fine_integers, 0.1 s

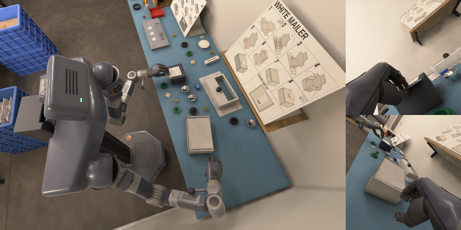R 518 -227 917, 9 30 -95, 27 91 31, 31, tips 15 24 125, 21 70 125, 4 70 125, -12 71 121, -28 73 109. L 375 427 878, 82 11 -56, -56 -6 -83, 0, tips 15 -43 123, 21 -57 125, 4 -58 125, -12 -55 122, -27 -54 109. Base. Camera 341 -281 1824, 3 38 -93, 99 -14 -2
51833,-22651,91725,4404,30274,4827,3124,1526,2373,12474,2065,7022,12526,402,6971,12527,-1210,7086,12133,-2789,7262,10937,37550,42748,87817,-17068,15201,-7883,0,1507,-4340,12271,2072,-5683,12485,353,-5752,12530,-1215,-5465,12187,-2702,-5418,10888,0,0,0

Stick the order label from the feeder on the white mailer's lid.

51906,-22582,91710,4404,30277,4824,3148,1536,2310,12401,2068,7017,12525,398,6990,12529,-1215,7124,12138,-2784,7226,10937,35903,42565,88636,-17184,15229,-7865,0,1664,-5348,11867,2018,-4877,12212,408,-5155,12303,-1191,-5103,12063,-2707,-5410,10889,-9,-5,0
